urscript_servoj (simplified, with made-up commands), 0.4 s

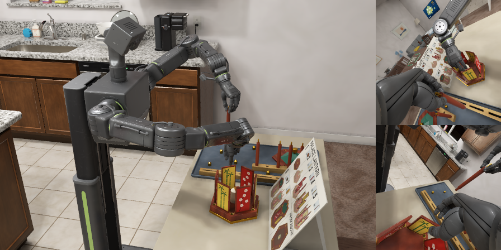R joints 95 30 -103 82 132 -66 -71, 503 -46 181, -3 -1 -100, -37 93 0, 26, tips 12 20 104, 19 59 105, 4 58 105, -8 34 56, -18 33 50. L joints 125 54 -110 120 95 -54 27, 473 127 319, 0 0 -100, -76 64 0, 7, tips 13 -28 105, 18 -49 106, 3 -47 105, -8 -34 56, -18 -33 50. Torso joints 768. Base. Camera 676 -1397 979, -22 88 -43, 97 23 -2
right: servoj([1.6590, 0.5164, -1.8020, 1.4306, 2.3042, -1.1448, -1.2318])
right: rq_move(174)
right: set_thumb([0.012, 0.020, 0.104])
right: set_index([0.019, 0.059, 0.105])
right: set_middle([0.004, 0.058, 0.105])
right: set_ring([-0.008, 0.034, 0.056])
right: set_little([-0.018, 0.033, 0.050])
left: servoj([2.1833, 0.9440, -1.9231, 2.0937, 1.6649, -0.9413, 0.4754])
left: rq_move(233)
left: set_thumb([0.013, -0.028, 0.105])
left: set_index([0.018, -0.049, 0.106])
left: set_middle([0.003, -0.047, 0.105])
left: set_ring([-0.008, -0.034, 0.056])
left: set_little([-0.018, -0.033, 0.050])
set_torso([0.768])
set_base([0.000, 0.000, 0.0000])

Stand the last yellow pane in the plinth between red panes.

right: servoj([1.7344, 0.6398, -1.8864, 1.5942, 2.2252, -0.9081, -0.9107])
right: rq_move(171)
right: set_thumb([0.012, 0.019, 0.104])
right: set_index([0.020, 0.059, 0.105])
right: set_middle([0.004, 0.059, 0.105])
left: servoj([2.1542, 0.7429, -1.9496, 2.1151, 1.5085, -0.8645, 0.7519])
left: rq_move(255)
left: set_thumb([0.014, -0.040, 0.101])
left: set_index([0.017, -0.041, 0.103])
left: set_middle([0.004, -0.043, 0.104])
set_torso([0.769])
set_base([0.000, 0.000, -0.0004])
